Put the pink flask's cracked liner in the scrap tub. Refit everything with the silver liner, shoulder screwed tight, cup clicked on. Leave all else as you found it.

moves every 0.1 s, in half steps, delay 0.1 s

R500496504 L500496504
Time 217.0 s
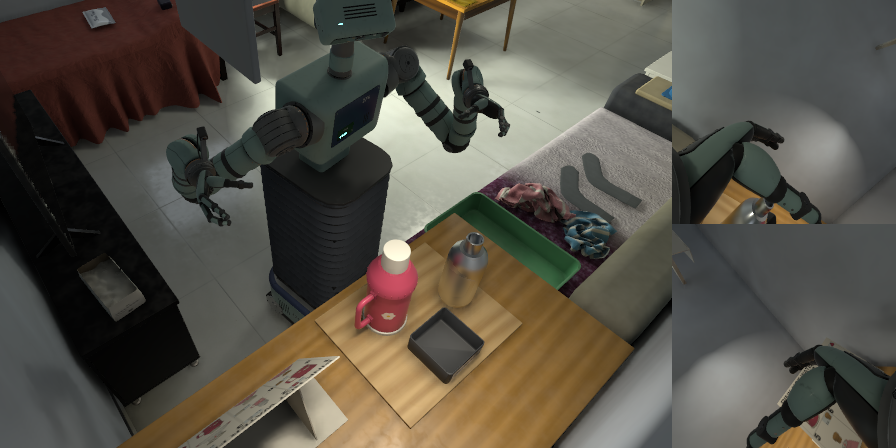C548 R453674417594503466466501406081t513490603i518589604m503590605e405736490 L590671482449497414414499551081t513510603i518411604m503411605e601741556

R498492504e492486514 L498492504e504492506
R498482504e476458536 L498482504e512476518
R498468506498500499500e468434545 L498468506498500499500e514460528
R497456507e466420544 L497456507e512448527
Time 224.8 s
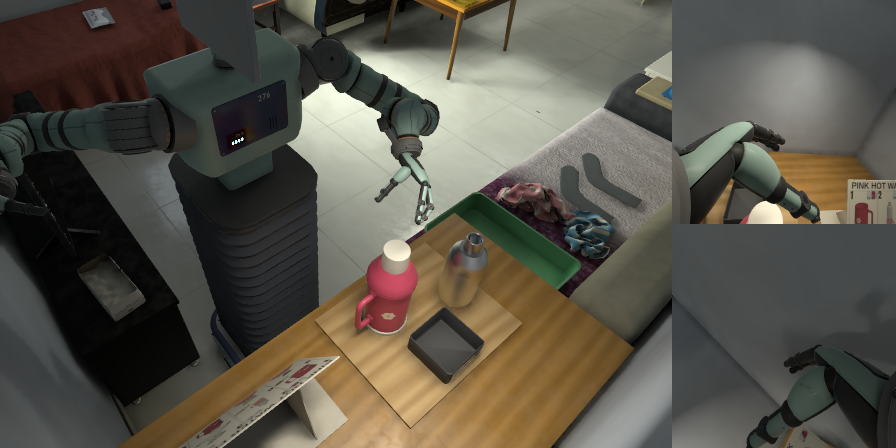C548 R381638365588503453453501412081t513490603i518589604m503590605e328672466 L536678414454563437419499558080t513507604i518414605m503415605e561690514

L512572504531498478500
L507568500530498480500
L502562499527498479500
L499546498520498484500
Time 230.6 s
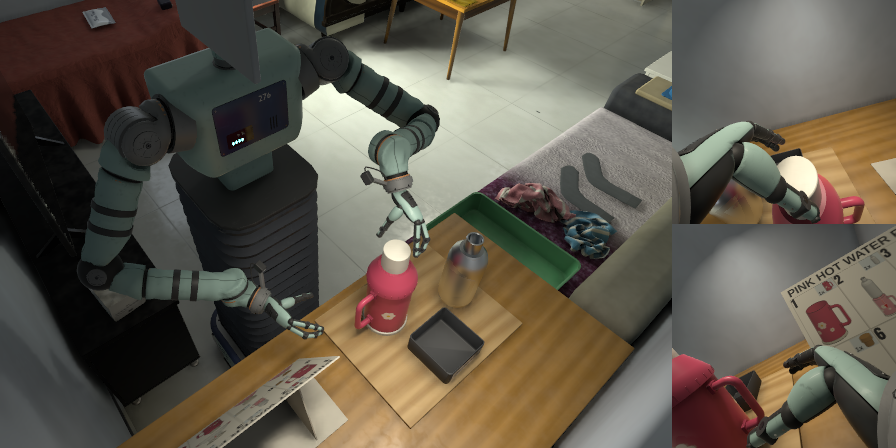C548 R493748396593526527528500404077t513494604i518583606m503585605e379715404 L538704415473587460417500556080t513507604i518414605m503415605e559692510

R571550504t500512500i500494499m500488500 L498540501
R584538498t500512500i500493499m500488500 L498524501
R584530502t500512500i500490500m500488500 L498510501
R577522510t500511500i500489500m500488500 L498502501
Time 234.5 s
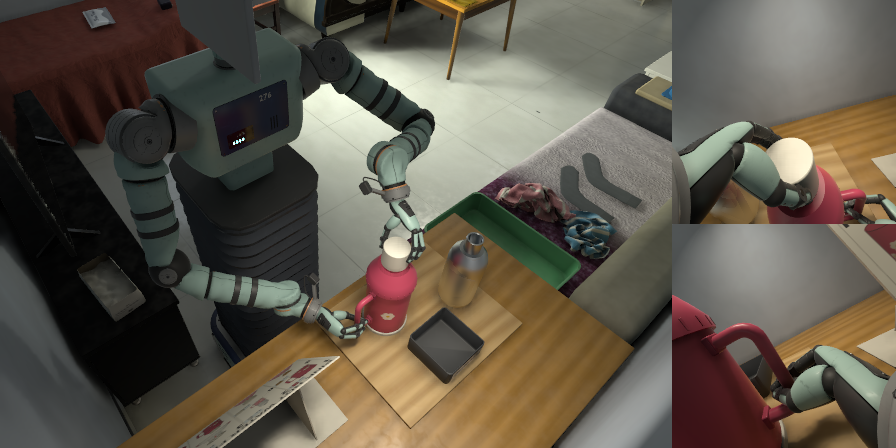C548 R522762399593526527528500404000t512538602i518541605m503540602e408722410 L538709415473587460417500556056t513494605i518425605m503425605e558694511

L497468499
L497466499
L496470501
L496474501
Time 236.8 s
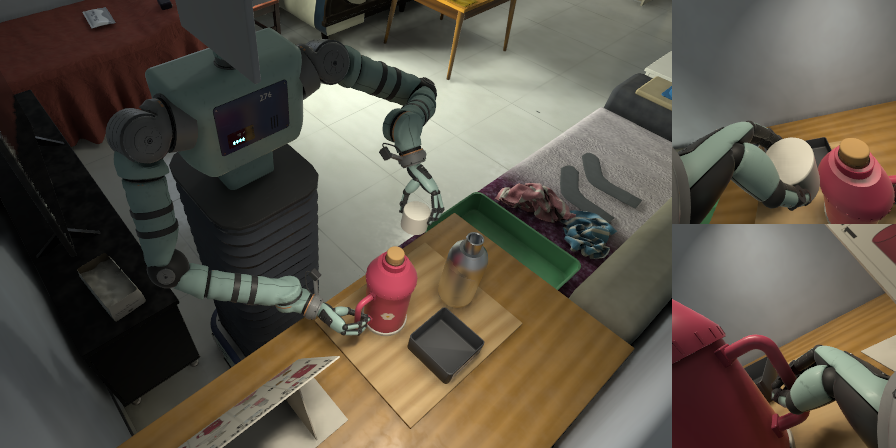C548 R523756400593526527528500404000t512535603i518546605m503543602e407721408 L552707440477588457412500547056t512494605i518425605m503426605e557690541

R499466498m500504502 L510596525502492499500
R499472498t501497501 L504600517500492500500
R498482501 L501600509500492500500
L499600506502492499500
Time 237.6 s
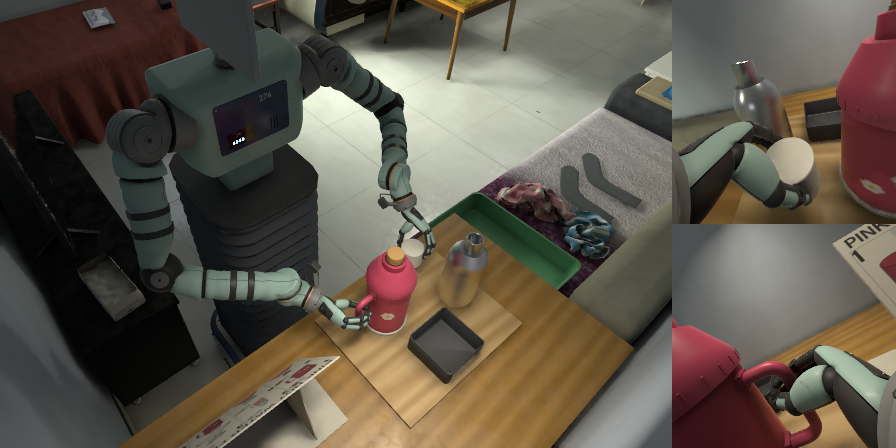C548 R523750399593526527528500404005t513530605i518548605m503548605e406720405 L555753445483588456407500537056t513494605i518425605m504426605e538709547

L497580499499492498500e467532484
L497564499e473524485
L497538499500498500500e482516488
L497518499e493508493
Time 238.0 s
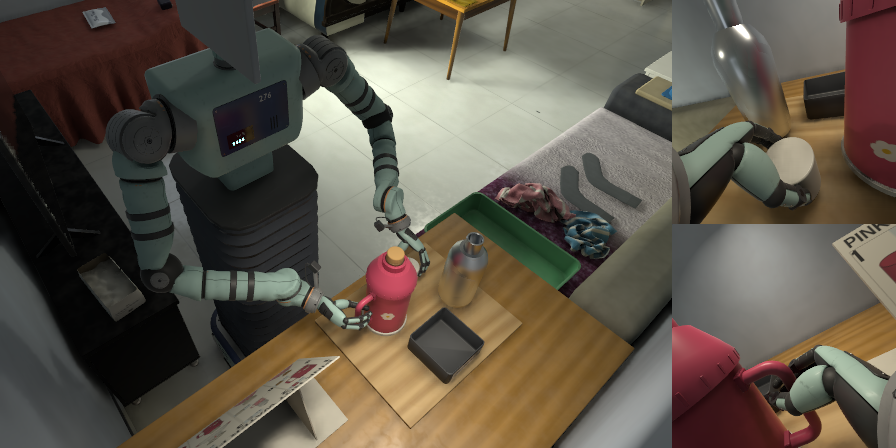C548 R523750399593526527528500404005t513530605i518548605m503548605e406720406 L555770445484588455406500533056t513494605i518425605m504426605e532714544

L498506501e498504497
Le499502498
L497498499
hold
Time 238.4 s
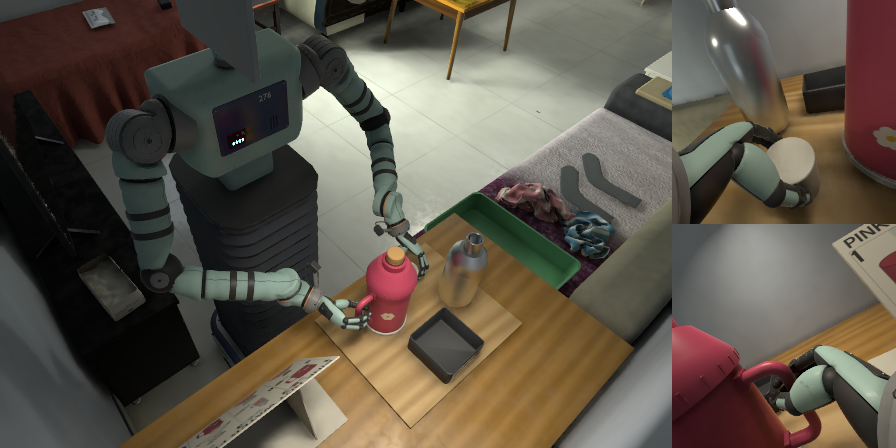C548 R523750399593526527528500404005t513530605i518548605m503548605e406720405 L555772445485588455405500533056t513494605i518425605m504426605e532715544

Lt502473496i498518499m500509499
Lt501491500i499506500m500503500
Lt500501500i500499500m500499500
L498498501t500501500i500499500
Lt500501500i500498500m500498500
Lt500501500i500498500m500498500
Lt500505499i500495500m500494500
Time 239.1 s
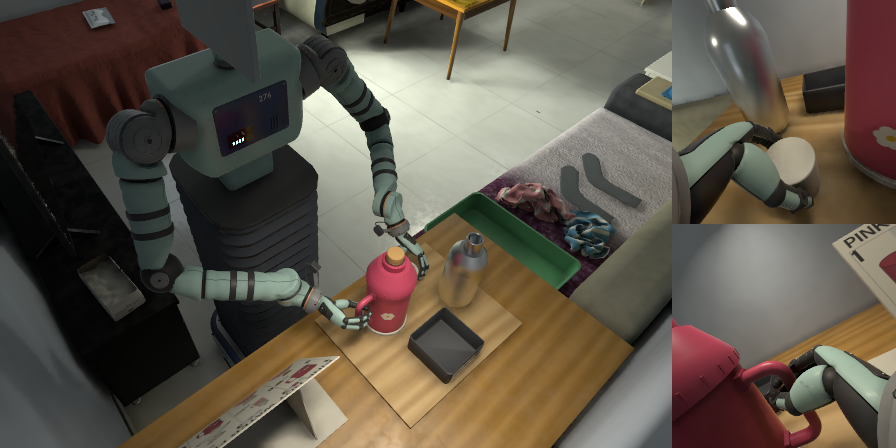C548 R523750399593526527528500404005t513530605i518548605m503548605e406720405 L555772445485588455405500533062t513497605i518423605m504423605e532715544

Lt500511499i500493500m500490500
Lt500509500m500492500
Lt500504500i500497500m500497500
Li499500500m500501500
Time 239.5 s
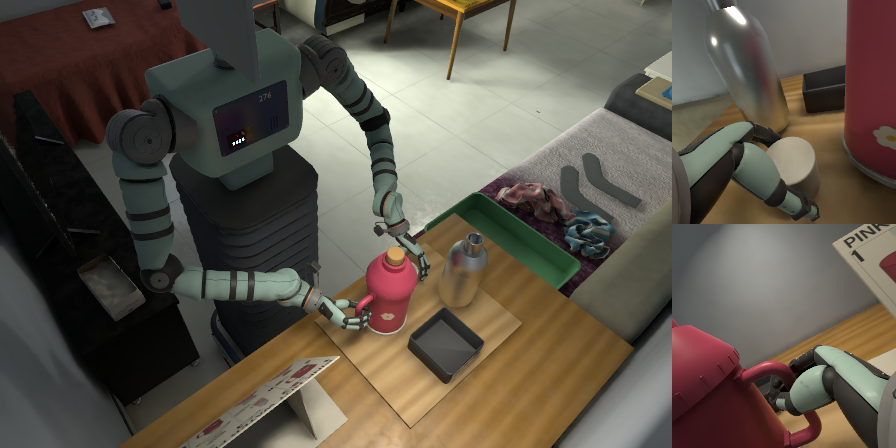C548 R523750399593526527528500404005t513530605i518548605m503548605e406720405 L555772445484588455405500533078t513506604i518416605m504415605e532715544

Lm500502500
Li500501500
hold
L498492501
L498478501
L497462499500502500500
L497438499500506500500e527476511
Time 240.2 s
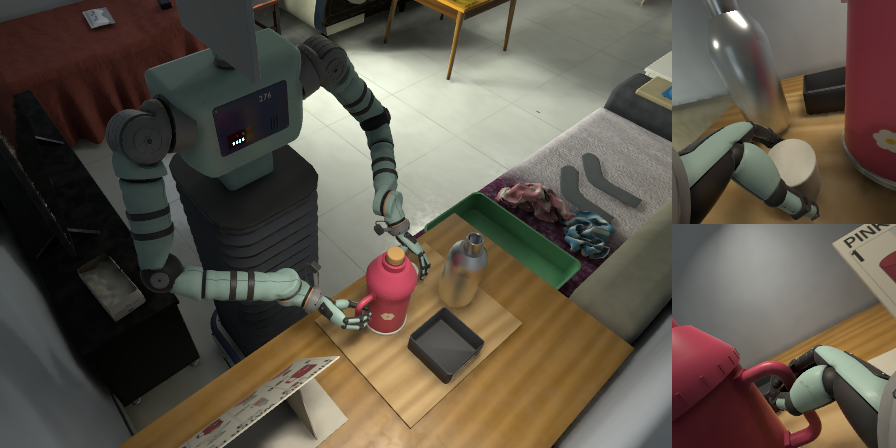C548 R523750399593526527528500404005t513530605i518548605m503548605e406720405 L555769445484588455406500533077t513505604i518416605m504416605e533714545

L499416498500508500500e538466513
L497402495500508500500e540464509
L493398490500510500500e540464502
L487398482500510500500e539468490
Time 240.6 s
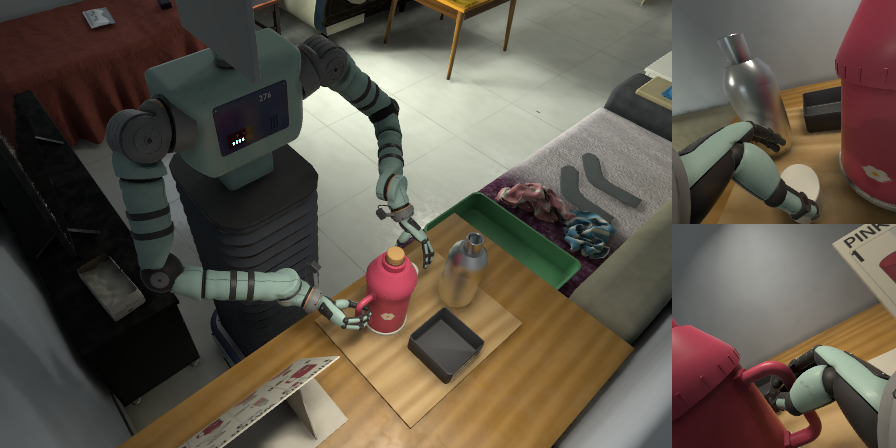C548 R523750399593526527528500404005t513530605i518548605m503548605e406720406 L554751444482588456408500538077t513505604i518416605m504416605e541706546

L482398474498510501500e540472477
L479402466498510501500
L476406458500510500500
L470412450500510500500
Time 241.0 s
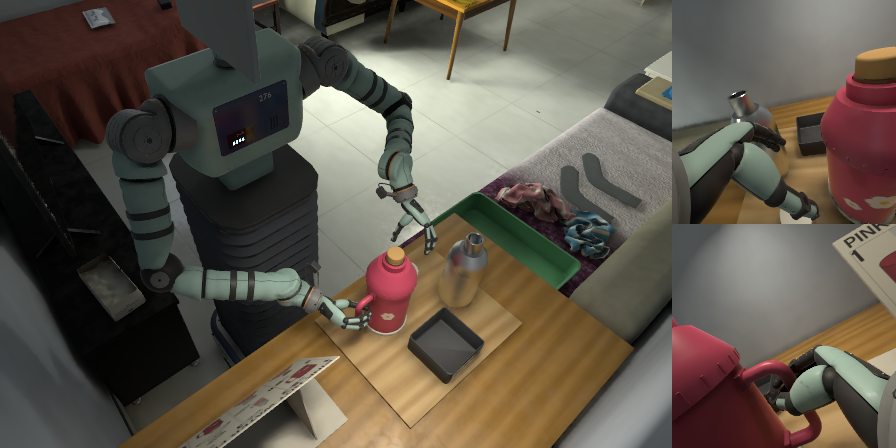C548 R523750399593526527528500404005t513530605i518548605m503548605e406720406 L550730438479588457411500545077t513505604i518416605m504416605e550702538

L466416443498510501500
L463420440498510501500
L462422439500510500500
L465428442500510500500
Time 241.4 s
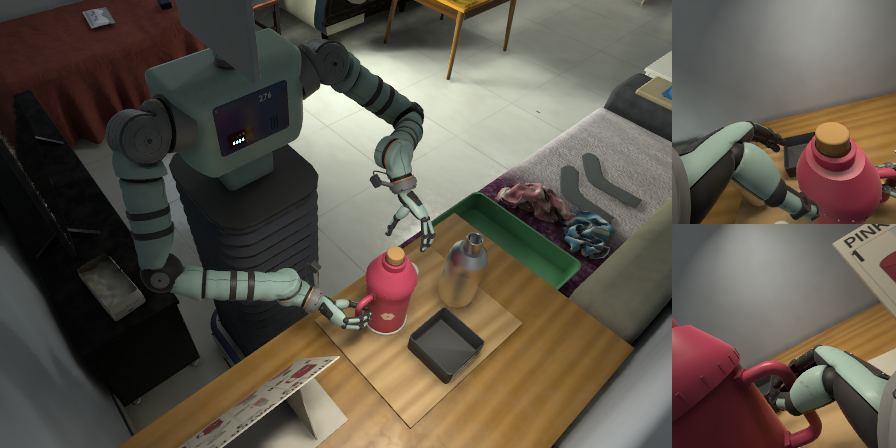C548 R523750399593526527528500404005t513530605i518548605m503548605e406720406 L543712425475588459414500551077t513505604i518416605m504416605e555699519

L468440450500508500500
L478470464498506501500
L486498480498506501500
hold
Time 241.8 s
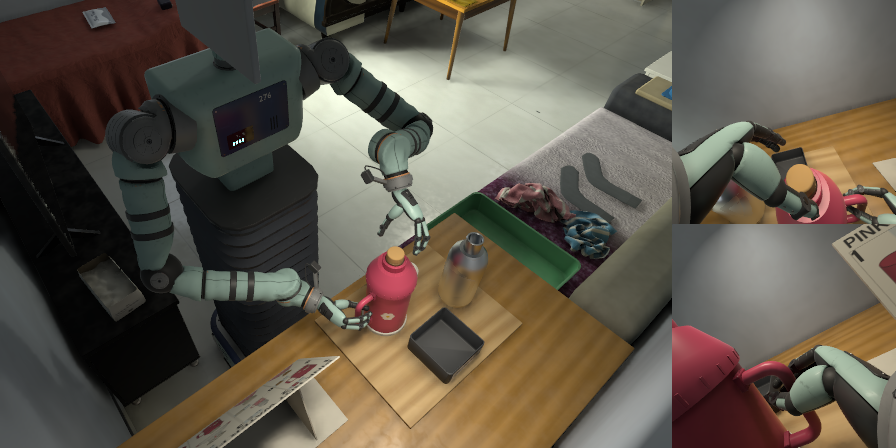C548 R523750399593526527528500404005t513530605i518548605m503548605e406720406 L538703415473587460417500556077t513505604i518416605m504416605e556697508

hold
hold
L498498501
L497502499t500496500i500503500m500502500
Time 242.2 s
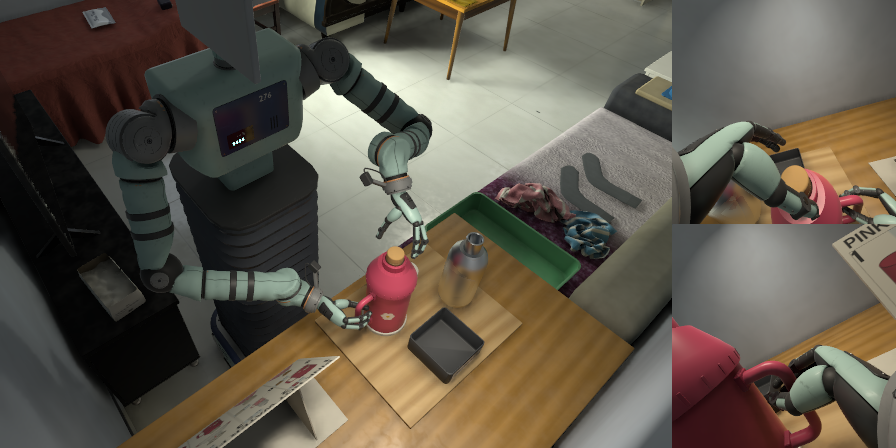C548 R523750399593526527528500404005t513530605i518548605m503548605e406720406 L537703414472587460418500557077t513505604i518416605m504416605e556697508

L498514501t500493500i500505500m500505500
L499528503
L498534501t499494500i500504500m500505500
L498530501i500504500m500505500
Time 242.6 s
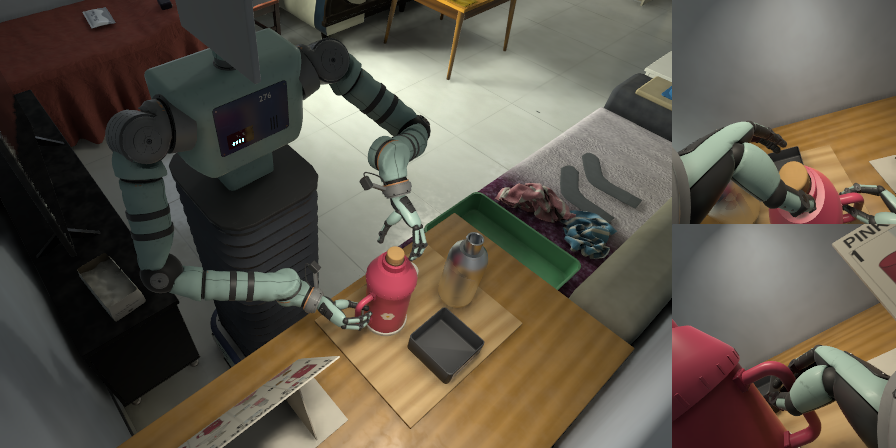C548 R523750399593526527528500404005t513530605i518548605m503548605e406720406 L538708414472587460418500557065t513499604i518421605m504421605e554700510

L497516502t500494500i500502500m500501500
Lt500488500i500507500m500503500
Lt500501500i500501500m500502500
Lt500504500
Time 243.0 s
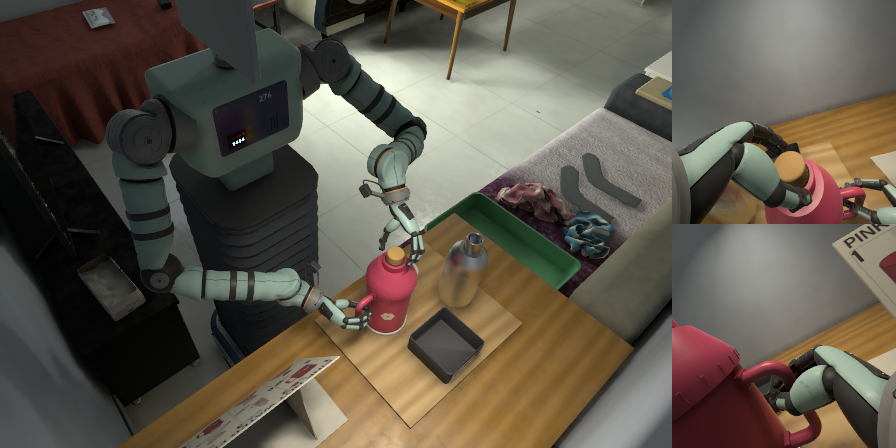C548 R523750399593526527528500404005t513530605i518548605m503548605e406720406 L537711414472587460418500557052t513490604i518427605m504424605e553701511

Lt500498500i500502500m500502500
Lt500495500i500504500m500505500
Li500504500
Lt500495500i500505500m500505500
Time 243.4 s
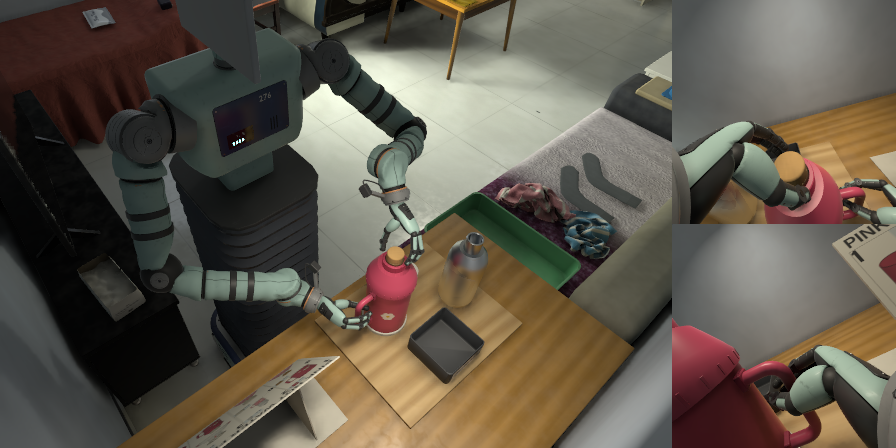C548 R523750399593526527528500404005t513530605i518548605m503548605e406720406 L537711414472587460418500557049t513490604i518429605m504428605e553701511

Li500505500m500505500
Lt500496500i500505500m500505500
Lt500497500i500505500m500505500
Lt500496500i500505500m500505500
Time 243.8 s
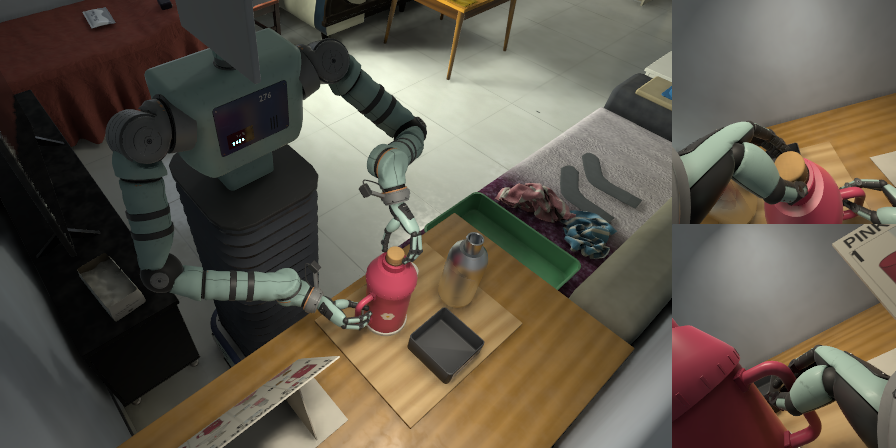C548 R523750399593526527528500404005t513530605i518548605m503548605e406720406 L537711414472587460418500557039t513486604i518435605m504434605e553701511

Li500505500m500505500
Lt500500499i500501500m500501500
Lt500494499i500504499m500502499
Lt501488498i500507499m500503499
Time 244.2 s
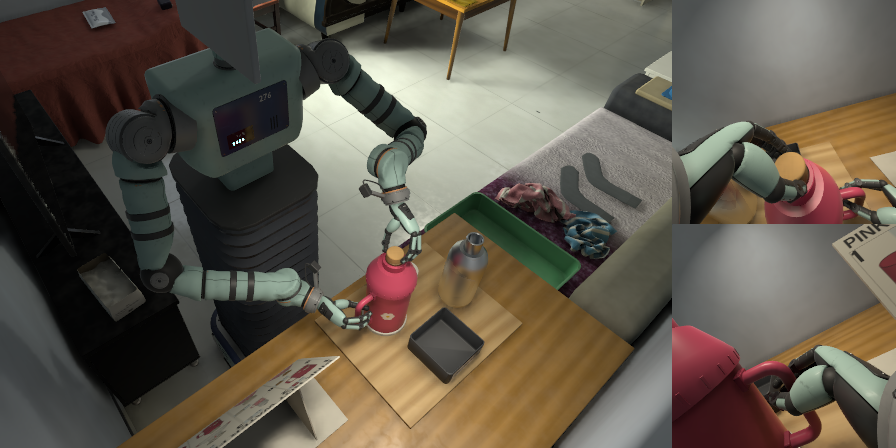C548 R523750399593526527528500404005t513530605i518548605m503548605e406720406 L537711414472587460418500557036t513486604i518438606m504437606e553701511

L498494501t501484497i499509498m500505498
L498480501500498500500
L499460503500496500500t501485497i499510498m500506498e513480484
L503436508502490499500m500506499e521468478
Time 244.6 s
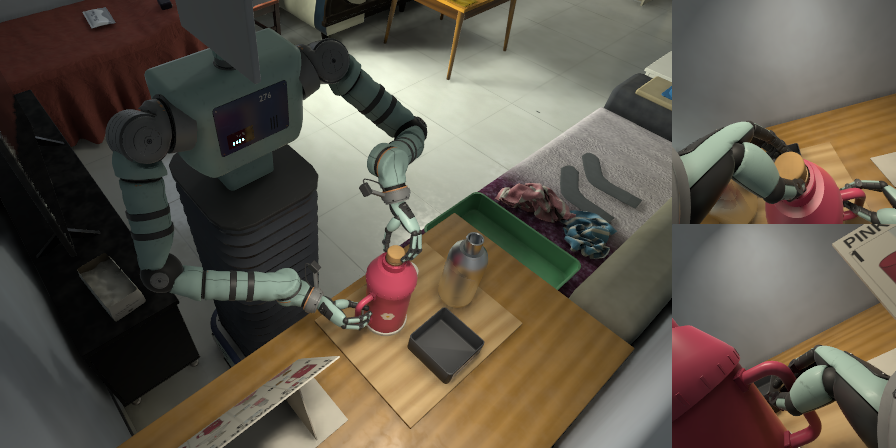C548 R523750399593526527528500404005t513530605i518548605m503548605e406720406 L538709414472587460417500556033t513483604i517439605m504437605e555699509

L511426519502486499500i500510498
L531464544502486499500
L549512568502486499500
L556536578500486500500
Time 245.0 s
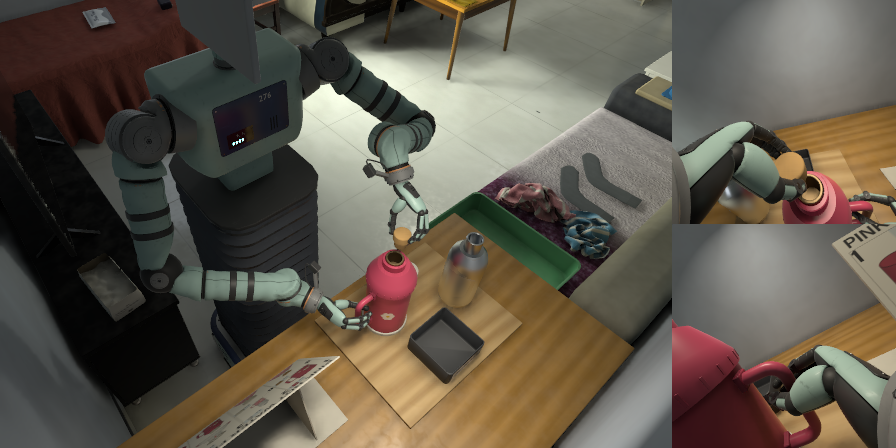C548 R523750399593526527528500404005t513530605i518548605m503548605e406720406 L543700421477588458412500548033t513484604i518439605m503438605e558695516

L556546578500486500500
L555552576502486499500
R497498499 L555552572502486499500
L552554568502486499500
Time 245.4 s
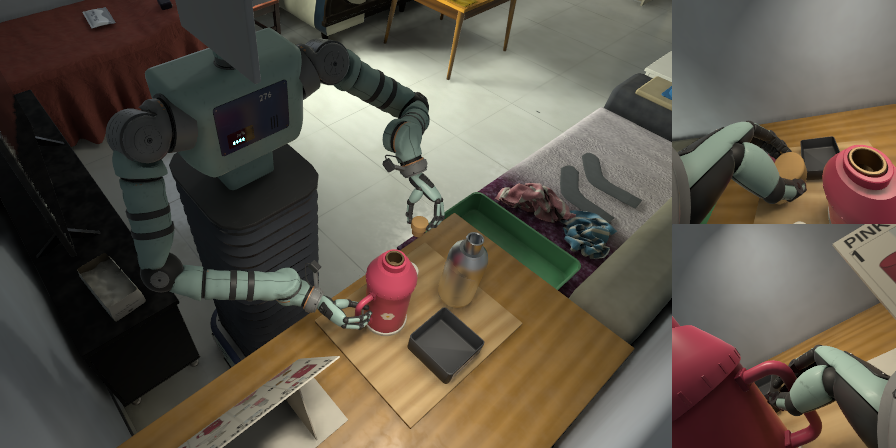C548 R523750400593526527528500404005t513530605i518548605m503548605e406720406 L556711438481588456407499538033t513484604i518439605m503438605e554695539

L552558568502486499500
L548562566502486499500
L542570561502486499500
L536578553502486499500
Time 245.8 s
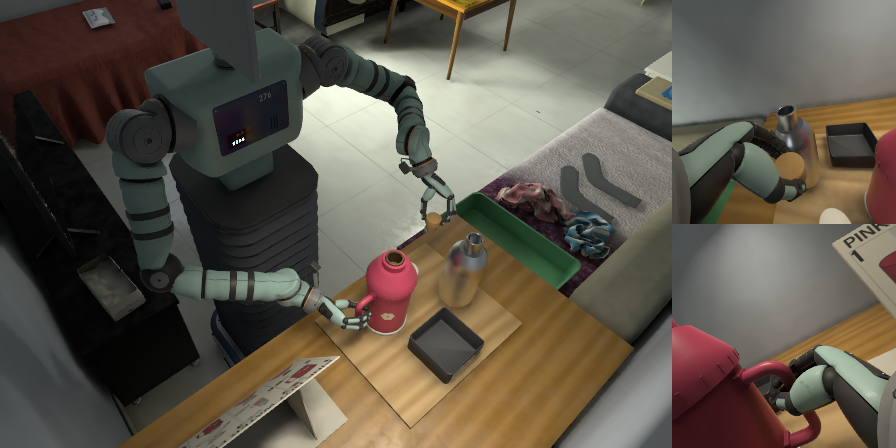C548 R523750399593526527528500404005t513530605i518548605m503548605e406720406 L568725453486588455404499528033t513484604i518439605m503438605e546695555

L532586543501484497500
L520594530501484497500
L510598518502486499500e459546494
L502600506502486499500e460550481
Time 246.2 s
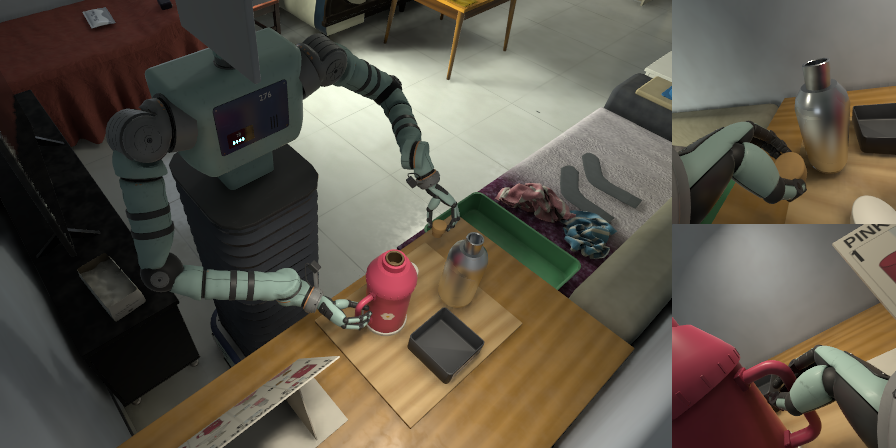C548 R523750399593526527528500404005t513530605i518548605m503548605e406720406 L575746462492589454402500517033t513484604i518439605m503438605e537703558

L497600499502486499500e459552472
L494586499502488499500e463544472
L493566497500490500500e470534474
L496542498e481522484
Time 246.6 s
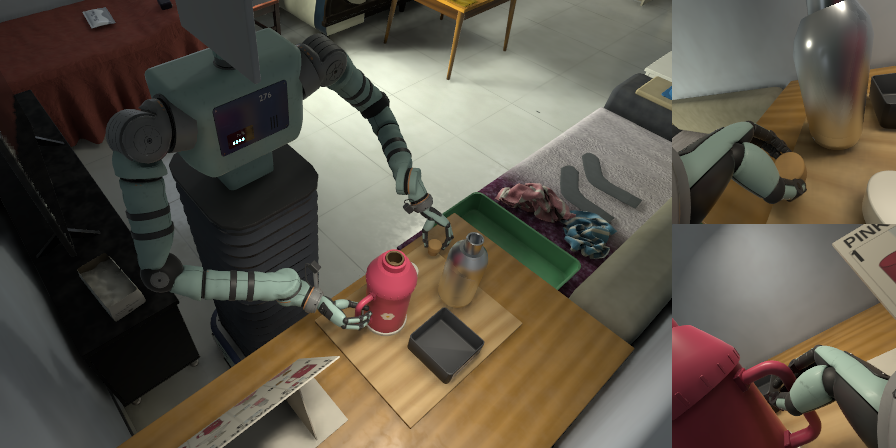C548 R523750399593526527528500404005t513530605i518548605m503548605e406720406 L575767462496589455400500508033t513484604i518439605m503438605e529712552

L497520499e492512491
L497506499e497506495
L497498499501498497500e499500498
Le501500497
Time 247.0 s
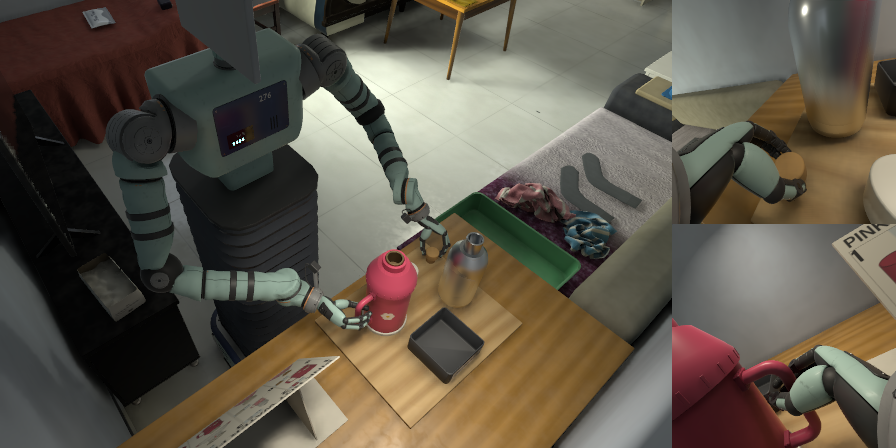C548 R523750399593526527528500404005t513530605i518548605m503548605e406720406 L575771462497589455400500507033t513484604i518439605m503438605e528714551

L500498500500500500500
hold
hold
L497496499t500488498i500507499m500504499
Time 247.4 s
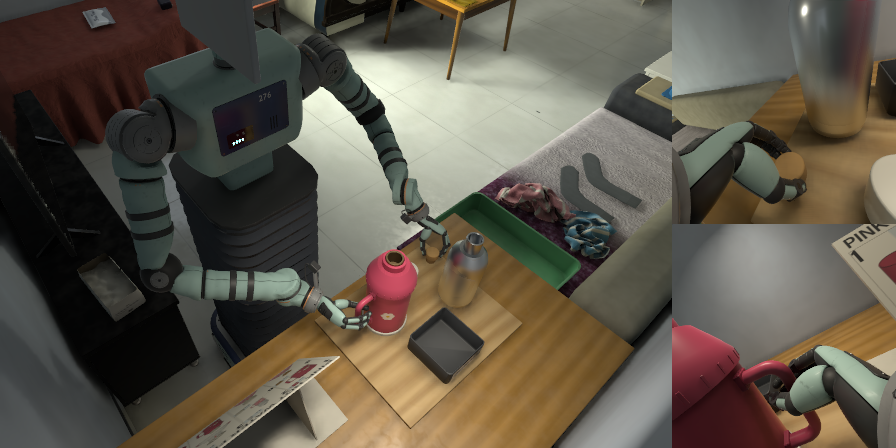C548 R523750399593526527528500404005t513530605i518548605m503548605e406720406 L575771462497589455400500506033t513484604i518439605m503438605e529713551

Lt500496500i500502500m500501500
L498494501t500501500i500499500m500499500
Lt500501500i500499500m500499500
L497494499t500502500i500498500m500498500
L497490499t500502500i500498500m500498500
L499480498502506499500t500505500i500494500m500495500
